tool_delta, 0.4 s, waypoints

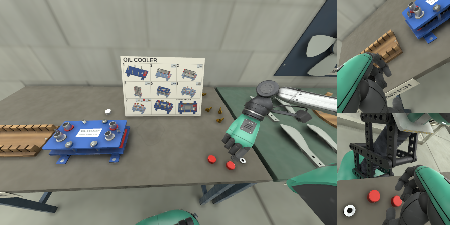R 249 372 200, 0 100 1, -62 0 -79, 21, tips 16 21 107, 17 72 107, 6 43 74, -10 40 66, -21 39 59. L -514 319 27, 1 100 1, 9 1 -100, 28, tips 16 -17 107, 16 -76 107, 7 -44 74, -10 -40 66, -22 -39 60. Base. Head -15 36. Camera 1297, 2 68 73, 100 -3 0

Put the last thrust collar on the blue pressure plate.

R551464536500500480501t500500500i500500500m500500500r500500500l500500499 L500500500500500500501t500499500i500500500m500500500r500499500l500500500 B500500500
